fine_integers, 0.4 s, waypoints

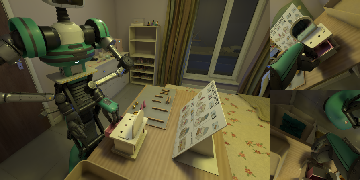R 343 -202 71, 92 10 -38, -37 -4 -93, 6, tips 15 36 124, 23 57 125, 6 58 125, -10 40 66, -21 39 60. L 400 -54 92, 11 4 -99, -96 -26 -12, 2, tips 15 -39 125, 23 -57 125, 6 -56 126, -10 -43 56, -22 -41 51. Base. Camera 840 -406 575, -55 69 -46, 78 62 -1
34288,-20163,7139,-15477,13915,-9339,618,1468,3635,12417,2330,5726,12531,618,5781,12523,-958,4049,6592,-2140,3933,5970,40001,-5361,9164,-24133,18457,-1007,191,1491,-3946,12468,2335,-5667,12505,574,-5607,12595,-980,-4292,5602,-2173,-4143,5064,0,0,0

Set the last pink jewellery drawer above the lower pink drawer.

34279,-20151,7144,-15478,13914,-9341,633,1467,3609,12424,2331,5741,12536,615,5779,12474,-959,4052,6601,-2115,3952,5948,40159,-5301,9180,-24131,18441,-1027,0,1540,-4298,12367,2285,-5419,12455,574,-5309,12495,-991,-4314,5595,-2101,-4060,5108,1,-1,0
